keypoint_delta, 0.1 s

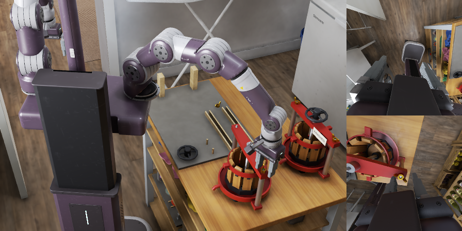R 323 1178 1128, 1 100 0, 66 -1 -75, 43. L -497 1068 1691, 0 100 0, 100 0 -8, 94. Base. Camera 1408, 0 64 77, 100 -1 0

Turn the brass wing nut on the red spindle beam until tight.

R504500502499501500499501500 L501500500500500501500500501 B500500500
